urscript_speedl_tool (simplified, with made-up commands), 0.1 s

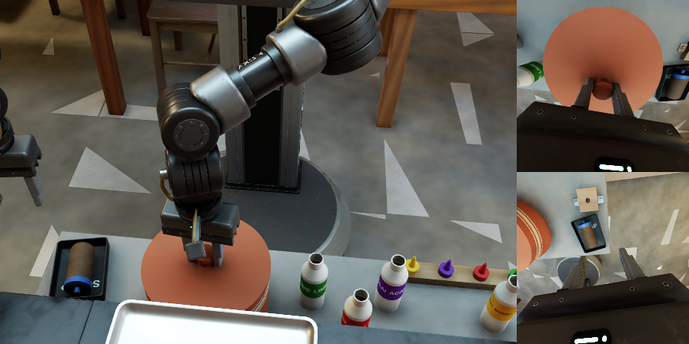R -392 731 616, 0 100 -1, -100 0 -2, 57. L -90 807 555, 0 100 0, -98 0 21, 33. Base. Camera 963, 0 74 68, 100 0 0

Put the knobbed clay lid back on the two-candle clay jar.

right: speedl(in_tool([0.000, 0.000, 0.000, 0.00, 0.00, 0.00]), a=5)
right: rq_move(122)
left: speedl(in_tool([0.006, 0.001, 0.020, 0.00, 0.00, 0.00]), a=5)
left: rq_move(127)
set_base([0.000, 0.000, 0.00])
